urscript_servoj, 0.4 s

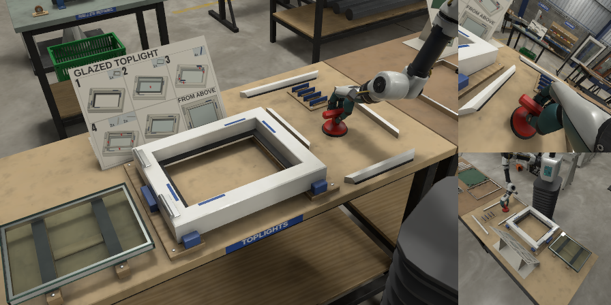R joints -57 141 110 -6 -40 166, 537 -304 936, 26 6 -96, 91 -35 22, 15, tips 17 33 124, 21 65 126, 4 62 125, -12 58 121, -27 60 110. Torso joints 361. Base. Camera -24 722 1697, 56 -56 -61, -73 -68 -6
servoj([-0.9876, 2.4643, 1.9230, -0.0978, -0.7068, 2.9046])
rq_move(214)
set_thumb([0.017, 0.033, 0.124])
set_index([0.021, 0.065, 0.126])
set_middle([0.004, 0.062, 0.125])
set_ring([-0.012, 0.058, 0.121])
set_little([-0.027, 0.060, 0.110])
set_torso([0.361])
set_base([0.000, 0.000, 0.0000])

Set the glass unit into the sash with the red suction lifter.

servoj([-0.8376, 2.4044, 2.0138, 0.0182, -0.6809, 2.7303])
rq_move(254)
set_thumb([0.019, 0.072, 0.103])
set_index([0.020, 0.040, 0.115])
set_middle([0.005, 0.050, 0.120])
set_ring([-0.012, 0.054, 0.120])
set_little([-0.028, 0.060, 0.110])
set_base([0.000, 0.000, 0.0005])
